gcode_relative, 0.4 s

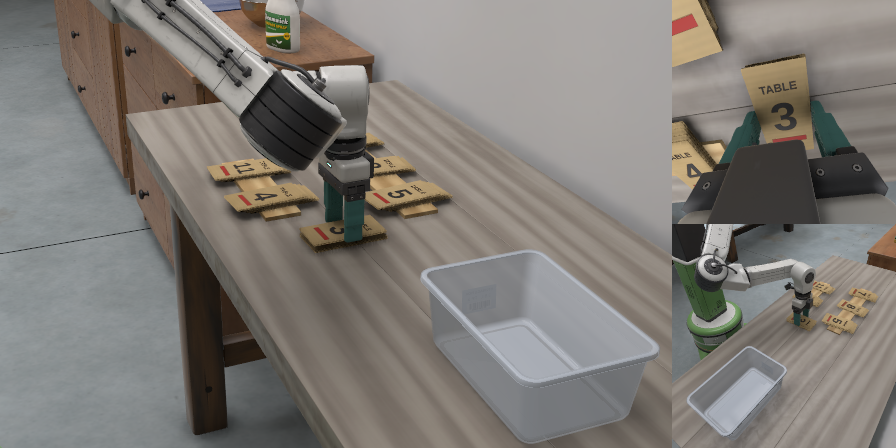R 676 -21 824, 0 0 -100, 0 -100 0, 66. Base. Camera 112 -1283 1498, 36 82 -44, 92 -40 0

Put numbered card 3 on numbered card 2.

G91 G1 X0.8 Y0.1 Z-4.2 A0.1 B0.0 C-0.2 S75.6
